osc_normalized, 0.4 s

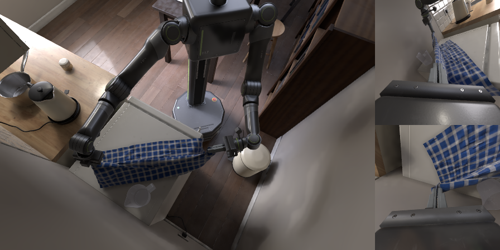R 536 -718 185, 12 -19 -97, 41 90 -12, 2. L 606 -165 183, -10 -97 -20, -80 20 -57, 2. Camera 836 -354 1103, -38 11 -92, 25 97 1

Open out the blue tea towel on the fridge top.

[-0.294, 0.006, -0.276, 0.087, 0.140, 0.220, 1.00, -0.330, 0.004, -0.265, -0.053, -0.330, -0.226, 0.99]
